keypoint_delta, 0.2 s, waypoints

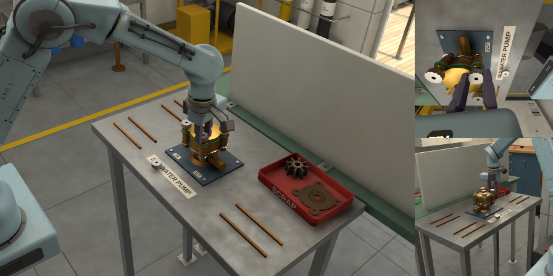R 8 600 796, 0 100 -1, -61 0 -79, 25. Base. Camera 717, 3 60 80, 100 -4 0

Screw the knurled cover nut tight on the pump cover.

R500500500494500492506500508 B500500500
